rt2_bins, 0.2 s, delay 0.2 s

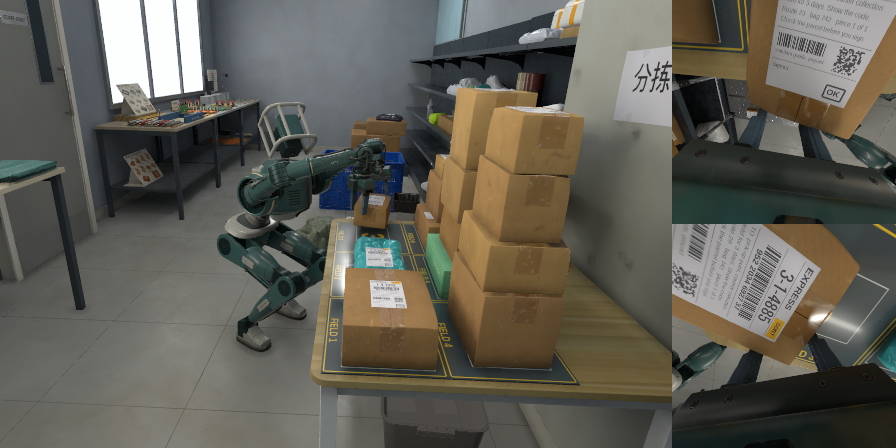R 508 -162 811, -2 -5 -100, 90 -44 0, 60. L 499 33 812, 14 10 -98, -93 -34 -17, 44. Base. Camera 1261 -1531 1307, -50 80 -34, 84 54 3

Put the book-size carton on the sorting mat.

0 128 128 128 128 128 128 128 128 128 128 128 128 128 152 134 112 128
